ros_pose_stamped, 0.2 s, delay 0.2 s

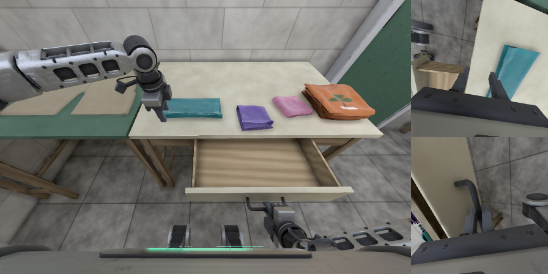R 221 -222 690, 64 1 -77, -77 -1 -64, 12. L 491 151 898, 14 0 -99, 99 1 14, 44. Base. Head 0 52. Camera 116 0 1238, 62 0 -79, 0 -100 0
right_pose: {position: {x: 0.2207, y: -0.2220, z: 0.6902}, orientation: {x: -0.668, y: 0.660, z: -0.241, w: 0.243}}
right_gripper: {position: 0.0118}
left_pose: {position: {x: 0.4912, y: 0.1508, z: 0.8983}, orientation: {x: 0.702, y: 0.709, z: 0.048, w: 0.051}}
left_gripper: {position: 0.0443}
base: {forward: 0.0000, left: 0.0000, turn_left: 0.000}
head: {pan: 0.001, tilt: 0.907}

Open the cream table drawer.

right_pose: {position: {x: 0.2084, y: -0.2235, z: 0.6912}, orientation: {x: -0.667, y: 0.664, z: -0.238, w: 0.240}}
right_gripper: {position: 0.0003}
left_pose: {position: {x: 0.4907, y: 0.1507, z: 0.8985}, orientation: {x: 0.702, y: 0.709, z: 0.048, w: 0.052}}
base: {forward: 0.0002, left: 0.0001, turn_left: 0.000}
